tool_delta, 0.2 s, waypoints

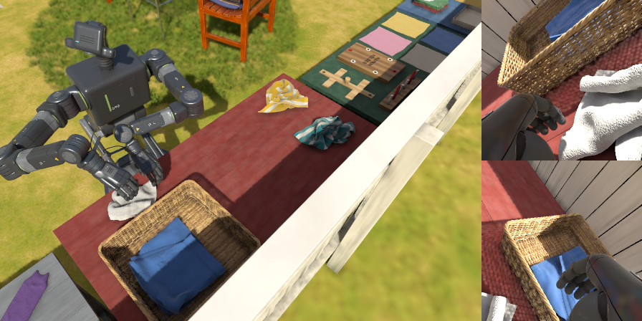R -384 949 609, 0 100 0, 96 0 -28, 47, tips 15 16 124, 21 78 126, 4 78 125, -13 78 122, -27 80 109. L -367 1117 769, 0 100 1, -77 0 63, 60, tips 15 -9 125, 21 -84 125, 4 -85 125, -13 -85 122, -28 -87 109. Base. Camera 1951, 1 79 61, 100 -2 0

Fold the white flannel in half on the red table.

R500500500500500500499t500500500i500500500r500500500l500500500 L501501529500500499500t500500499i500500500m500500500r500500500
